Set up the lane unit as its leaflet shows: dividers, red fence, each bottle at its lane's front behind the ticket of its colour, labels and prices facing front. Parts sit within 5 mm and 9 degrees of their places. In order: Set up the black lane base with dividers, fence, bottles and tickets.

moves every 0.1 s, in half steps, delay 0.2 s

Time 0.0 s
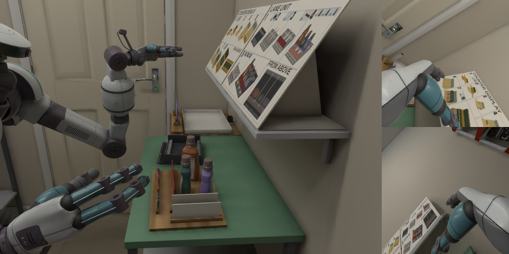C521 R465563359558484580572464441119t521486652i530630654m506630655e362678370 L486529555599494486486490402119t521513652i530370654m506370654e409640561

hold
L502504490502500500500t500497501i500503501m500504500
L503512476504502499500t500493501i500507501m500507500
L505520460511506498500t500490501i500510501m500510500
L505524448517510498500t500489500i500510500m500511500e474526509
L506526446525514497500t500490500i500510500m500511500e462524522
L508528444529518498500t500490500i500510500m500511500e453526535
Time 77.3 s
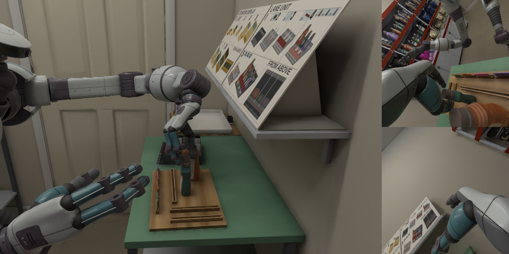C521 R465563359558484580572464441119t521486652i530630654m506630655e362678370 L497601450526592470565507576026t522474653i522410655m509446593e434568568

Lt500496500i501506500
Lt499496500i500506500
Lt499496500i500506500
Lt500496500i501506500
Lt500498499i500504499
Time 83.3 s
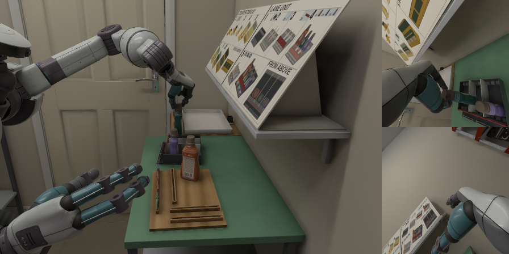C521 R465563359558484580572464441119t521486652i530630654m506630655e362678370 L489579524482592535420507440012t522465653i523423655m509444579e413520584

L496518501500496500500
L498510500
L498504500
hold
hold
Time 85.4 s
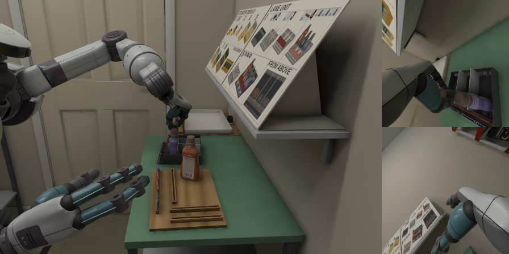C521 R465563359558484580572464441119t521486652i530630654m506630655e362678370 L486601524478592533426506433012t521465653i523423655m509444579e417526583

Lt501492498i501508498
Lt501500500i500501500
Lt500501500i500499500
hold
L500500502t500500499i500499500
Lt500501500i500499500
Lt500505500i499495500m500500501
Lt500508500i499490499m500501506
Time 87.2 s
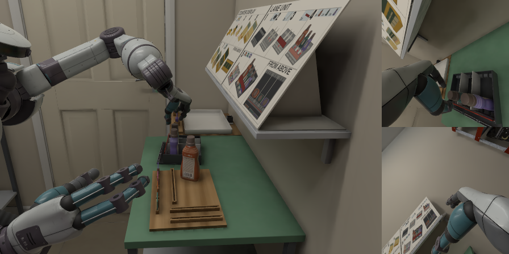C521 R465563359558484580572464441119t521486652i530630654m506630655e362678370 L486593522479593531423504437026t521474653i522410654m508445592e415522583

L505482458478534499500e482508527
L507484461476534499500e483516529
L507486461475534501500e485520530
L507490459475534501500e488522526
L507492459476534499500
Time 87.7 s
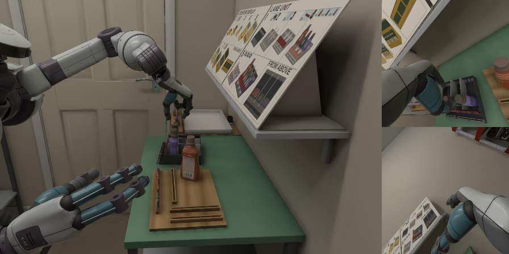C521 R465563359558484580572464441119t521486652i530630654m506630655e362678370 L488587511486597520408495460027t521475653i522409654m508446593e411523588

L507492459476534499500
L507490461476534499500
L509492459475534501500
L509492459475532501500
L511494459478532499500e499532516
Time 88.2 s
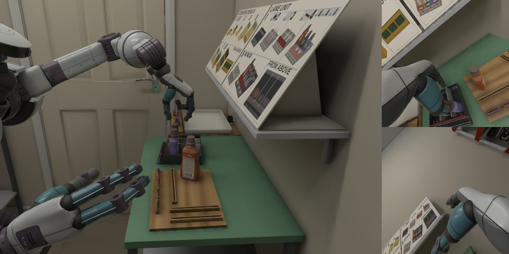C521 R465563359558484580572464441119t521486652i530630654m506630655e362678370 L490584500489599504401490491027t521475653i522409654m508446593e409529594

L511494459478534499500e501534513
L509494459475534501500e504536509
L509498457475534501500
L511498457476534499500
L515500458475534501500
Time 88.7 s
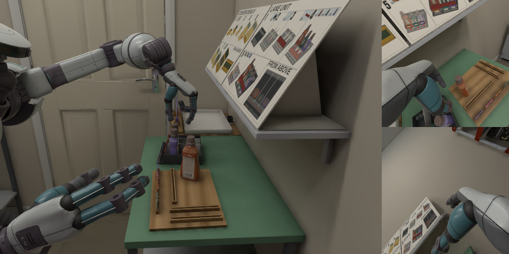C521 R465563359558484580572464441119t521486652i530630654m506630655e362678370 L492582488487599488403490522027t521475653i522409654m508446593e410538597

L522500464475532501500
L530500466477532501500
L537506471480528500500
L541512474482522500500
L532520483488514499500e521532480
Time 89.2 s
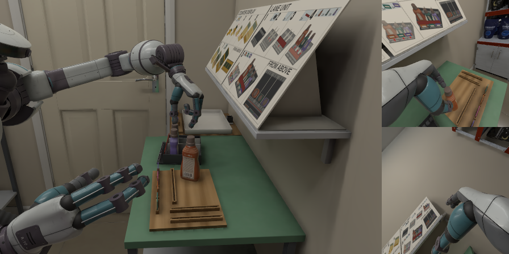C521 R465563359558484580572464441119t521486652i530630654m506630655e362678370 L496581478482595474414497550027t521475653i522409654m508446593e415550595

L519524490494508501500
L507518495
L502514498498502500500
L502504500
hold
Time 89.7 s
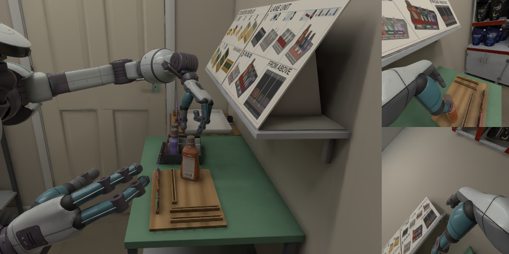C521 R465563359558484580572464441119t521486652i530630654m506630655e361677370 L503585473477592468421502561027t521475653i522409654m508446593e420558590

hold
L498512500
L498522498
L500532498500502500500
L500532500
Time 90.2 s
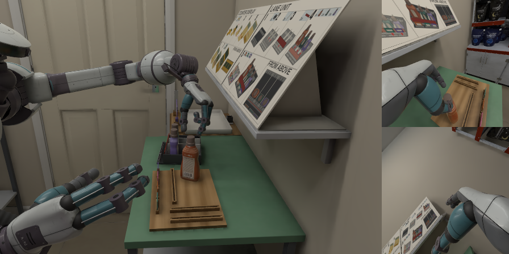C521 R465563359558484580572464441119t521486652i530630654m506630655e361677370 L503587473478592468421503561027t521475653i522409654m508446593e419559591

L500528500
L500520500
hold
L500504500
hold
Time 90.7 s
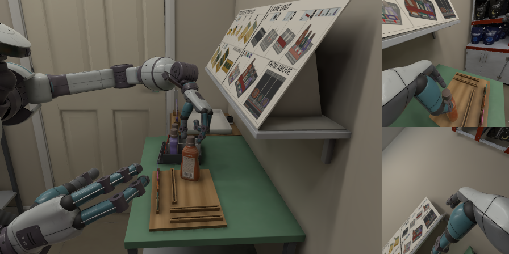C521 R465563359558484580572464441119t521486652i530630654m506630655e361677370 L503594473478592468421503562027t521475653i522409654m508446593e419563591

hold
Lt500497500i500502500
Lt500495500i500504500
hold
Lt500496500i500504500
Lt500497500i500504500
Lt500497500
Lt500496500i501504500
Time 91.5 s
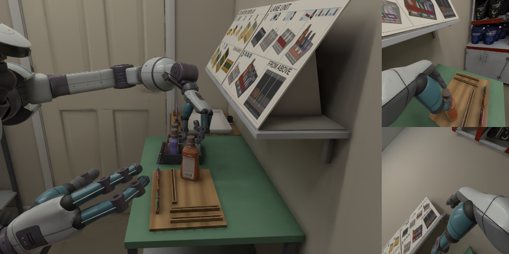C521 R465563359558484580572464441119t521486652i530630654m506630655e361678370 L503594473478592468421503562019t522469653i522414654m508446593e419563591

Li501504500
Lt500496500
Lt500502500i500503500
Li500501500
Lt500494499i500504499m500500499
Lt501487497i501510497m500501496
Lt501482496i502514496
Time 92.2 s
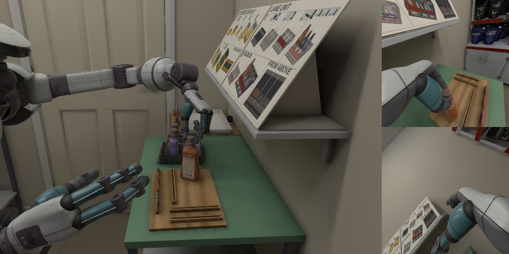C521 R465563359558484580572464441119t521486652i530630654m506630655e361678370 L503594473478592468421503562015t522467653i523419655m508446593e419563591

L500494500t501485496i502514496m500500496
L500480500t501485496i502514496m500500496
L498466510500496500500m500500496e492476508
L494456525500488500500m500500496e481466520
L491456541500478500500m500500496e470466532
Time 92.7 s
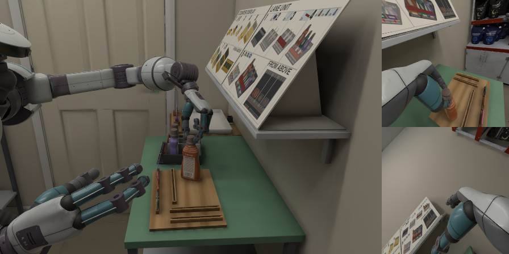C521 R465563359558484580572464441119t521486652i530630654m506630655e361678370 L503593473478592468421503562010t521464653i523420654m509446588e420563591

L491462549500470500500e460466540
L493474552500466500500m500500496e458472542
L495478550498464500500e456468540
L497482551500462500500
L499478551500462500500t502485496m500498498
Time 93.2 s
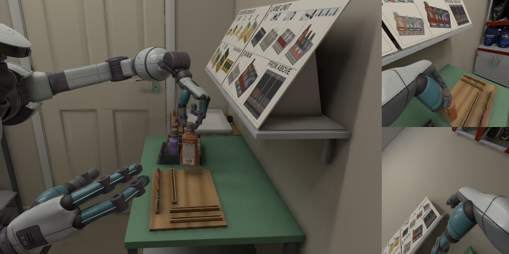C521 R465563359558484580572464441119t521486652i530630654m506630655e362678370 L502584483484592464411502545010t521464653i523420654m509446582e412555599

L497484551500462500500
L499484551500462500500
L499482549502462500500
L499484549502462500500e472470516
L498484549502462500500
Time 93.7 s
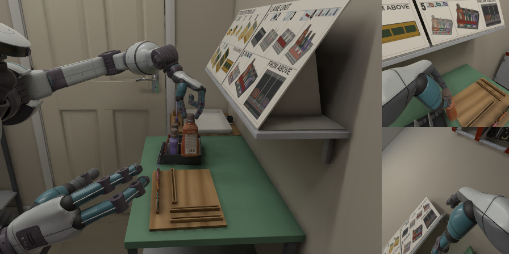C521 R465563359558484580572464441119t521486652i530630654m506630655e361677370 L502580495497592460401502513011t521464653i523420654m509444579e402549607

L497484551500460498500
L498484549500460498500
L498486549502462500500
L498484549502462500500
L494484548502462500500e487478503
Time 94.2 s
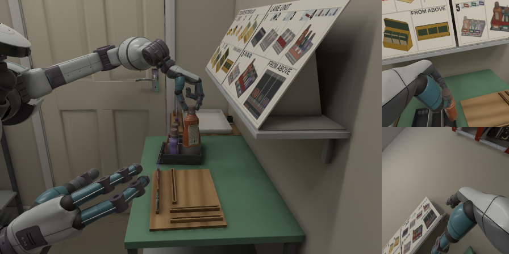C521 R465563359558484580572464441119t521486652i530630654m506630655e361677370 L502576508512592461403503478011t521464653i523420654m509444579e396544611

L492486547502462500500e487474501
L491486549502462502500
L492486547502462502500
L490486547502462500500
L486490546502462500500
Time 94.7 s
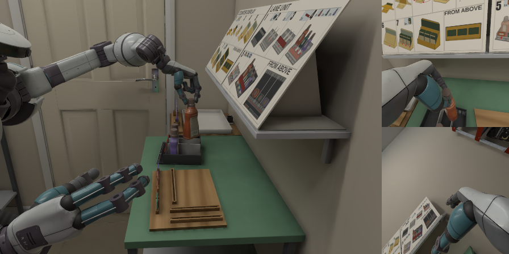C521 R465563359558484580572464441119t521486652i530630654m506630655e362678370 L502572521523592468416503447011t521464653i523420654m509444579e392539613

L481492547502460500500e497484497
L480492547502460502500e497482497
L474494543502462502500e497484497
L468498536502462502500e499484496
L463504531502462502500e501488496
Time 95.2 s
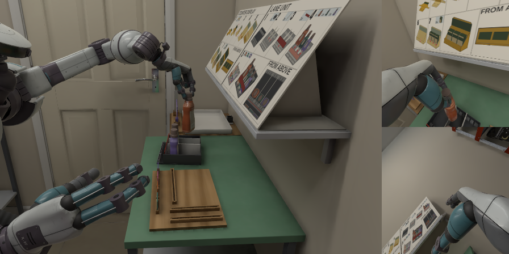C521 R465563359558484580572464441119t521486652i530630654m506630655e362678370 L498570534533591477439503421011t521464653i523420654m509444579e390536613

L458512522502466502500e500492498
L458526515502472502500e503498497
L465532509502480502500
L481530504502490502500
L492522500502496502500
